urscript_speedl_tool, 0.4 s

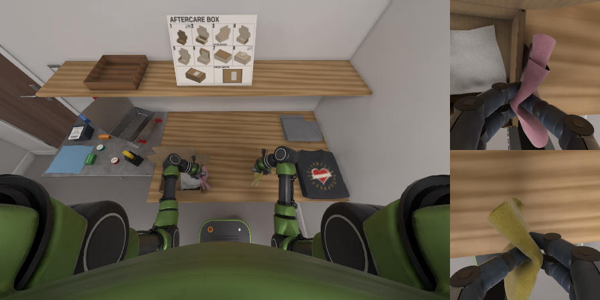R 197 779 309, 7 99 9, 100 -7 0, 0, tips 0 -2 140, 12 9 145, -12 9 145. L -152 887 323, 19 98 3, 98 -19 -1, 0, tips 0 3 145, 12 -8 147, -12 -7 147. Base. Head 0 60. Camera 1017, 0 87 50, 100 0 0

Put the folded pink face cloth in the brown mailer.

speedl(in_tool([0.000, 0.000, 0.000, 0.00, 0.00, 0.00]), a=5) # right
rq_move(255) # right
set_thumb([0.000, 0.000, 0.000]) # right
set_index([0.000, 0.000, 0.000]) # right
set_middle([0.000, 0.000, 0.000]) # right
speedl(in_tool([-0.003, -0.136, 0.053, -0.48, 0.00, -0.01]), a=5) # left
rq_move(255) # left
set_thumb([0.000, 0.000, 0.000]) # left
set_index([0.000, 0.000, 0.000]) # left
set_middle([0.000, 0.000, 0.000]) # left
set_base([0.000, 0.000, 0.000])
set_head([0.00, 0.00])
